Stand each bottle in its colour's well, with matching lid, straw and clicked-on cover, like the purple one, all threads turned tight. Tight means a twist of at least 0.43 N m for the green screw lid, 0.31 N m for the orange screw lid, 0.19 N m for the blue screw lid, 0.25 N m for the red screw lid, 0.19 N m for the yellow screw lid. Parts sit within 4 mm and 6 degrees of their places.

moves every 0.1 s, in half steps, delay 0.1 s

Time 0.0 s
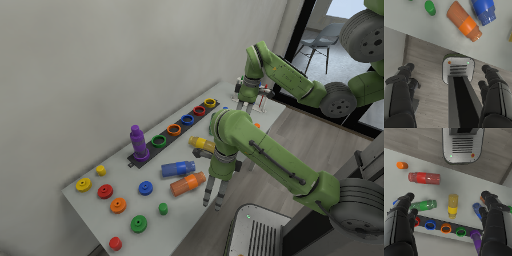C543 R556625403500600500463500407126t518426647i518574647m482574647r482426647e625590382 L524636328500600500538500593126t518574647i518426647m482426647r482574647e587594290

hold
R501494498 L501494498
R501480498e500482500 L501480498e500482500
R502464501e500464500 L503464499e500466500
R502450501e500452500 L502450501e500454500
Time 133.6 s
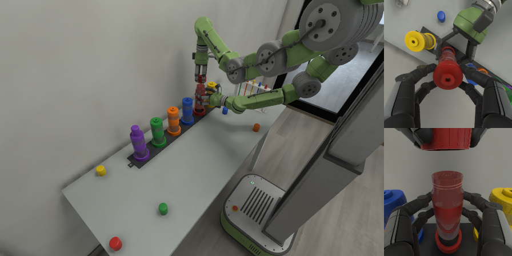C543 R517654484424518563564500577049t519467646i518533646m482532646r482466646e633608438 L516627484500600500484500401042t518529646i518471646m482473646r482526646e551582418

R502526497 L504540497502420501500i502540481m502535485r502466486
R501524498 L503544499502412501500i502540481m502535485r502466486
R501524498 L501544498502410501500i502540481m502535485r502466486
R501524498 L501544498500412500500i502540481m502535485r502466486
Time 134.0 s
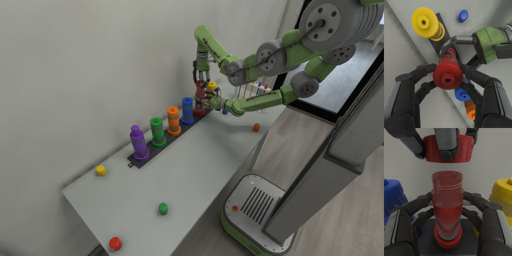C543 R517660483425520563564498577049t519467646i518533646m482532646r482466646e631608438 L516636484500600500544500410042t518529646i518471646m482473646r482526646e552584417

R501522498 L502538497500426500500i502540481m502535485r502466486
R501516498 L502526497502448501500i502540481m502535485r502466486
R503508499 L501512498502470501500i502540481m502535485r502466486
R501502498 Li502540481m502535485r502466486
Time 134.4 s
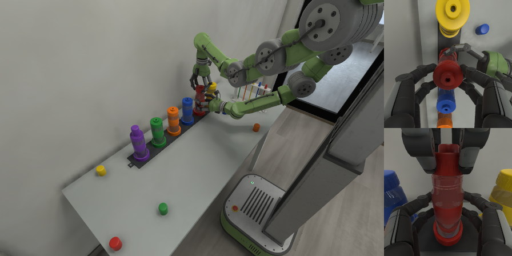C543 R517664483425520563564498577049t519467646i518533646m482532646r482466646e628608439 L516644484500600500580500440042t518529646i518471646m482473646r482526646e552584416

Li502540481m502535485r502466486
L504498497i502540481m502535485r502466486
Li502540481m502535485r502466486
L502500497i502540481m502535485r502466486
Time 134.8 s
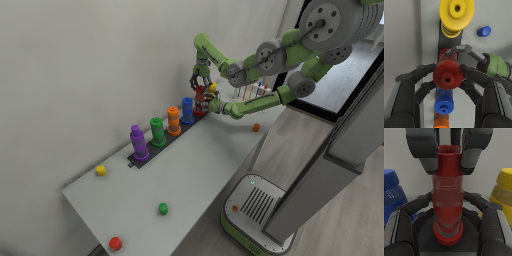C543 R517664483425520563564498577049t519467646i518533646m482532646r482466646e627608439 L516644484500600500582500442042t518529646i518471646m482473646r482526646e552585416

L498500495i502540481m502535485r502466486
L498506495i502540481m502535485r502466486
L500512496i502540481m502535485r502466486
L502518497i502540481m502535485r502466486
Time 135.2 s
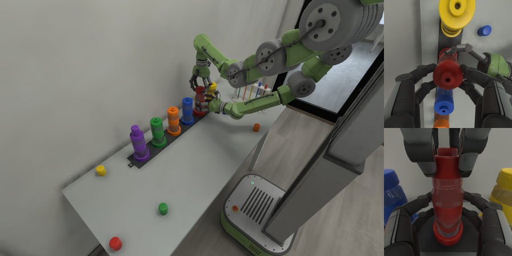C543 R517664483425520563564498577049t519467646i518533646m482532646r482466646e627608439 L516645484500600500582500442042t518529646i518471646m482473646r482526646e552585416

L501520498i502540481m502535486r502466487
L501514498500524500500i502540481m502535486r502466487
L501506498502566501500i502540481m502535485r502466486
L502502497502600501500i502540481m502535485r502466485
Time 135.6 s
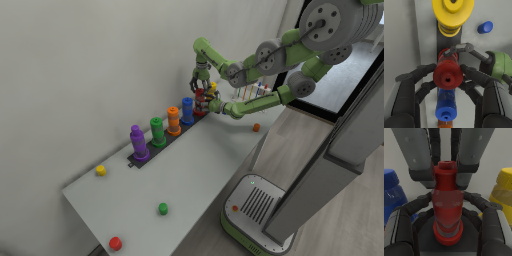C543 R517664483425520563564499577049t519467646i518533646m482532646r482466646e627608439 L516648484500600500578500437042t518529646i518471646m482474646r482526646e552585416

L502502497500612500500i502540481m502534486r502466486
L502502497500614500500i502540481m502535485r502466486
L502502497500614500500i502540481m502535485r502466486
L502502497499614502500i502540481m502535485r502466486
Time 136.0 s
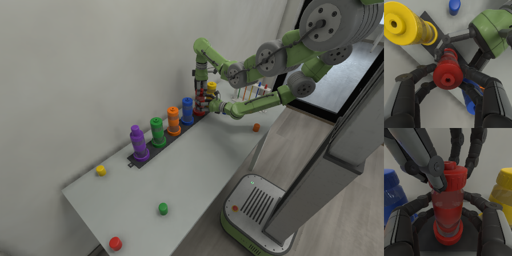C543 R517664483425520563564498577049t519467646i518532646m482532646r482466646e627608439 L516648484500600500513500401042t518529646i518471646m482473646r482526646e552585415

L502502497499614502500i502540481m502535485r502466486
L502502497500614500500i502540481m502535485r502466486
L502502497500614500500i502540481m502535485r502466486
L502502497500614500500i502540481m502535485r502466486
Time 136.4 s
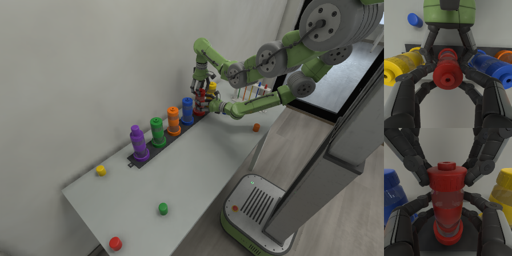C543 R517664483425520563564498577049t519467646i518532646m482532646r482466646e627608439 L516649484500600501436500423042t518529646i518471646m482473646r482526646e552585415

L503502495500614500500i502540481m502535485r502466486
L501502494500614500500t500472488i502540481m502535485r502466486
L500502496499614502500i502540481m502535485r502466486
Rt499527491i501462484r501540485 L500502496499614502500i502540481m502535486r502466486
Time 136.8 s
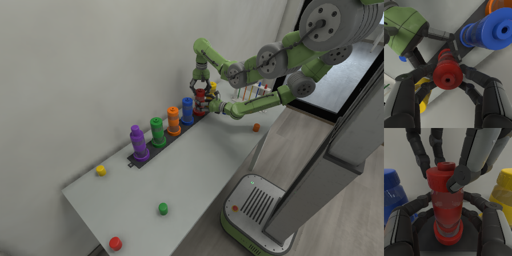C543 R516664483425520563564498577049t519467646i518532646m482532646r482466646e627608438 L516649484500600501400500505042t519529646i518471646m482473646r482526646e552585415

L500502496500614500500i502540481m502535486r502466486
L500502496500612500500i502540481m502535486r502466486
L500502496499612502500i502540481m502535486r502466486
L500502496499614502500i502540481m502534486r502466486
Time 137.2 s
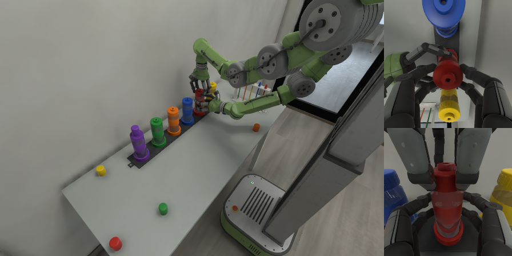C543 R516664483425520563564498577049t518467646i518532646m482532646r482466646e627608439 L516649484501600501435500576042t519529646i518471646m482474646r482526646e552585415

L500502496500614500500i502540481m502534486r502466486
L500502496500614500500i502540481m502534486r502466486e497500501
L499502497499614502500i502540481m502534486r502466486
L499502497499614502500i502540481m502534486r502466486
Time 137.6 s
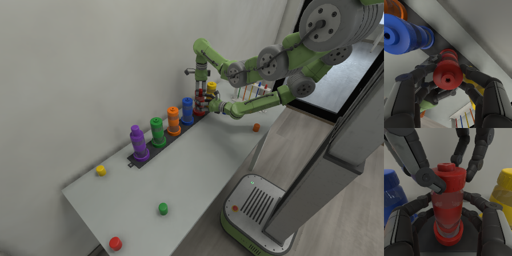C543 R516664483425520563564498577049t518467646i518532646m482532646r482466646e627608439 L516649484501600500513499599042t519529645i518471646m482474646r482526646e552584415

L499502497500612500500i502540481m502534486r502466486
Re500498500 L499502497500614500500i502540481m502534486r502466486e499504502
L499502497500614500500i502540481m502534486r502466486
L499502497500614500500i502540481m502534486r502466486
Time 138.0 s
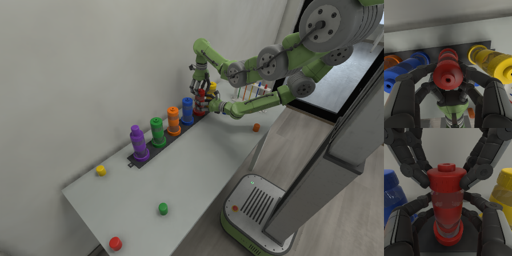C543 R516664484425520563564499577049t518467646i518532646m482532646r482466646e627608439 L516649484501600500575500566042t519529645i518471646m482474646r482526646e552584416

R504498497 L499502497500614500500i502540481m502534486r502466486
L501502498502588501500i502540481m502534486r502466486
L501500498501546503500i502540481m502534486r502466486
L501500498i502540481m502534486r502466486
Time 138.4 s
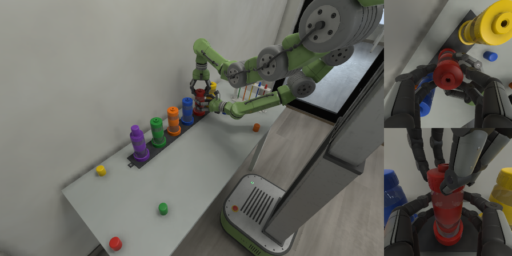C543 R517664484425520563564499577049t518467646i518532646m482532646r482466646e628608439 L516649484500600500600500493042t519529645i518471646m482474646r482526646e552585415

Li502540481m502534486r502466486
L500500500500498500500i502540481m502534486r502466486
Li502540481m502534486r502466486
Li502540481m502534486r502466486
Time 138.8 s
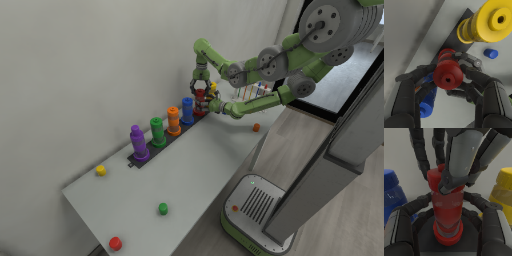C543 R517664484425520563564499577049t518467646i518532646m482532646r482466646e628608439 L516649484500600500600500491042t519529645i518471646m482474646r482526646e552585415

Lt499485496i501522493m501518495r501482495
L501498498500500500500t500499500i500501500m500501500r500499500
Lt500501500i500499500m500499500r500501500
Lt500501500i500499500m500499500r500501500
Lt500501500i500499500m500499500r500501500
L501498498t500502500i500498500m500498500r500501500
L501498498500476500500t500507500i500493500m500490500r500509500
L501498498500432500500t499509500m500489500r500510500
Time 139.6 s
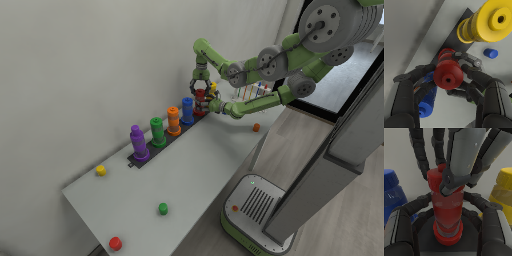C543 R517664484425520563564499577049t518467646i518532646m482532646r482466646e628608439 L516649484500600499600500492050t519533646i518468646m482470646r482531646e552585416

L501498498500400500500t499505500m500492500
L501498498501388503500t499500500m500498500r500502500
L501498498499388502500
L501498498500388500500
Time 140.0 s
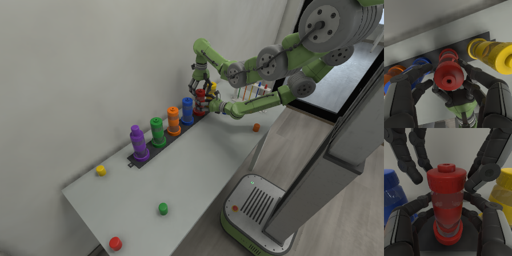C543 R517664483425520563564499577049t518467646i518532646m482532646r482466646e628608439 L516649484500600500587500550061t518539646i518462646m482461646r482539646e552585415

L501498498500388500500
Rm500460483 L502498497500386500500
L501498498500388500500
L501498498500388500500t500500501
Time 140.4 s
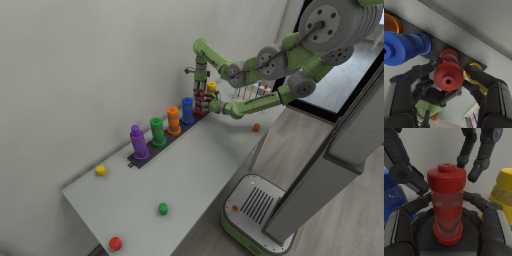C543 R517664483425520563564498577049t518467646i518532646m482532646r482466646e628608439 L516649484501600500513500599060t518538646i518462646m482462646r482538647e552585415

L503498499499388502500
L504500497499386502500
L502498497500388500500
L501498498500388500500
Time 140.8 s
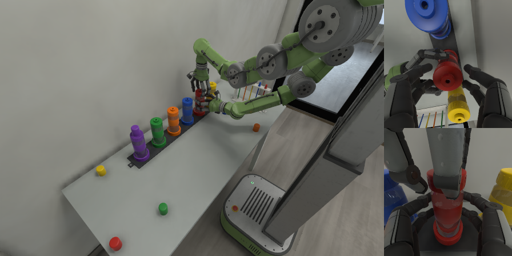C543 R517664483425520563564498577049t518467646i518532646m482532646r482466646e628608439 L516649484500600500444500583060t518538647i518462646m482462646r482538647e552585415

L501498498500388500500
L501498498500388500500
L501498498500386500500
L501498498500386500500
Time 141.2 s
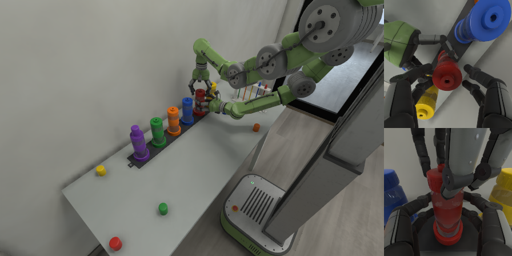C543 R517664483425520563564498577049t518467646i518532646m482532646r482466646e628608439 L516649484500600500401500517060t518538647i518462646m482462646r482538647e552585415

L502498497500388500500
L502498497500388500500
L501500498500388500500
L503498499500388500500
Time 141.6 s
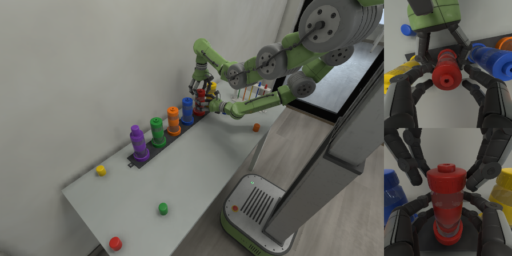C543 R517664483425520563564498577049t518467646i518532646m482532646r482466646e628608439 L516649484500600500421500439060t518538647i518462646m482462647r482538647e552586415

L503498499500412500500
L501498498500454500500
hold
hold
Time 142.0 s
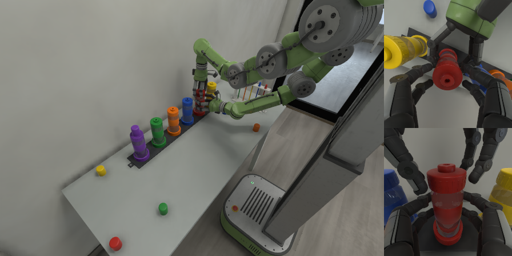C543 R517664483425520563564498577049t518467646i518532646m482532646r482466646e628608439 L516649484500600500470500405060t518538647i518462646m482462647r482538647e552586415

hold
Lt500494500i500505501m500506500r500494500
L501500498t500489500i500511501m500511500r500489500
Lt500488500i500512500m500512500r500488500
L501500498500508500500t500496499i500505499m500505499r500495499
